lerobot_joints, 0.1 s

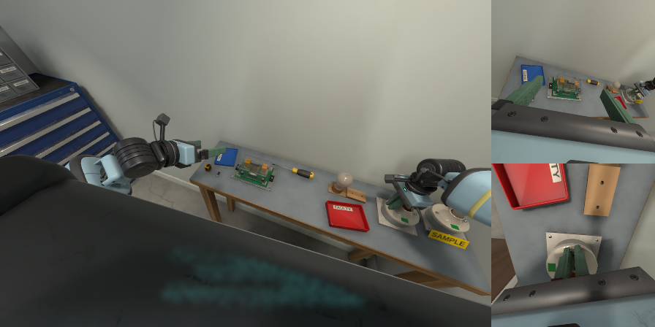R joints 78 46 -91 60 -94 71 -87, 524 -429 64, -1 0 -100, 98 20 -1, 8. L joints 8 56 -8 140 38 -52 -136, 419 246 280, 80 -39 -44, -30 -91 27, 110. Torso joints 519. Base. Camera 82 22 641, 63 19 -75, 29 -96 0
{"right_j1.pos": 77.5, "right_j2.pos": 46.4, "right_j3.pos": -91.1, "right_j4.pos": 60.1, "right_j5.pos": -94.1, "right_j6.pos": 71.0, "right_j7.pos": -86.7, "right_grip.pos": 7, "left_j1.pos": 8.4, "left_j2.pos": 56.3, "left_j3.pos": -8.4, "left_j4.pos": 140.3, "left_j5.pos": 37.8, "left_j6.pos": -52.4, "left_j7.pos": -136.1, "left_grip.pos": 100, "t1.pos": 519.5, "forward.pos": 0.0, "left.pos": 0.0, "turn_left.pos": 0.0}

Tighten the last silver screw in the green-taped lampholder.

{"right_j1.pos": 77.1, "right_j2.pos": 46.0, "right_j3.pos": -90.2, "right_j4.pos": 59.6, "right_j5.pos": -94.8, "right_j6.pos": 71.3, "right_j7.pos": -57.3, "right_grip.pos": 0, "left_j1.pos": 8.4, "left_j2.pos": 56.3, "left_j3.pos": -8.4, "left_j4.pos": 140.2, "left_j5.pos": 37.8, "left_j6.pos": -52.3, "left_j7.pos": -136.2, "left_grip.pos": 100, "t1.pos": 519.5, "forward.pos": 0.0, "left.pos": 0.1, "turn_left.pos": 0.0}
